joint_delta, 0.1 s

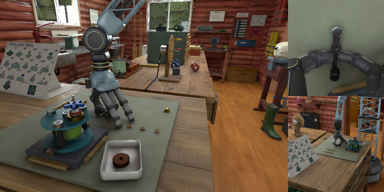R joints 28 93 31 56 -50 43 -140, 838 -182 916, -1 -1 -100, -88 47 1, 6, tips 0 -16 158, 30 117 163, 0 13 160, -30 118 163. Torso joints 936. Camera 551 377 1223, 21 -91 -35, -97 -23 1

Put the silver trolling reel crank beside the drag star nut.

R500493496510496490508494t500517490i500492506m500473481r500492506
